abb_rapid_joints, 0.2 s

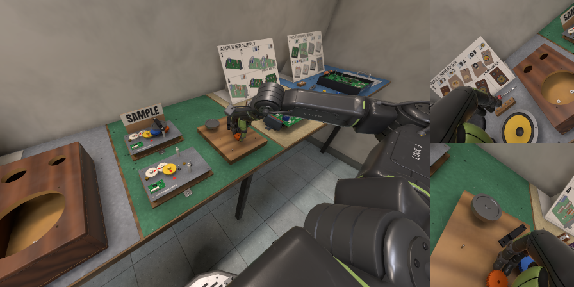R joints 128 83 -124 122 -115 69 -124, 437 -379 50, 0 0 -100, 97 -23 0, 27, tips 15 25 125, 24 66 126, 7 67 126, -10 40 66, -22 39 60. L joints 39 126 15 111 129 -90 26, 248 345 354, 0 0 -100, -100 0 0, 96, tips 15 12 123, 21 -106 124, 4 -106 125, -13 -107 122, -28 -104 102. Torso joints 277. Base. Head -33 42. Camera 89 -46 432, 62 -40 -67, -54 -84 0
T_ROB_R: MoveAbsJ [127.7,83.4,-123.8,122.2,-114.8,68.6,-123.5], vmax, fine, tool0;
T_ROB_R: g_MoveTo 26.8;
T_ROB_R: Set_thumb [15.0,24.6,124.8];
T_ROB_R: Set_index [24.0,66.0,125.6];
T_ROB_R: Set_middle [6.6,66.7,125.6];
T_ROB_R: Set_ring [-9.8,40.2,66.1];
T_ROB_R: Set_little [-21.6,38.8,59.6];
T_ROB_L: MoveAbsJ [38.6,125.6,14.9,111.4,128.8,-90.3,26.0], vmax, fine, tool0;
T_ROB_L: g_MoveTo 96.0;
T_ROB_L: Set_thumb [15.0,12.0,123.1];
T_ROB_L: Set_index [21.1,-105.6,124.2];
T_ROB_L: Set_middle [4.0,-106.2,125.3];
T_ROB_L: Set_ring [-12.6,-106.9,121.5];
T_ROB_L: Set_little [-28.2,-104.4,102.2];
Set_torso [276.9];
Set_base [0.0,0.0,0.0];
Set_head [-32.9,42.2];

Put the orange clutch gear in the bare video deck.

T_ROB_R: g_MoveTo 11.1;
T_ROB_R: Set_thumb [14.9,26.6,124.2];
T_ROB_R: Set_index [24.0,62.1,125.5];
T_ROB_R: Set_middle [6.1,64.9,125.4];
T_ROB_R: Set_ring [-9.8,40.2,66.3];
T_ROB_R: Set_little [-21.1,38.7,59.1];
Set_base [0.0,-0.1,0.0];
Set_head [-32.8,42.2];
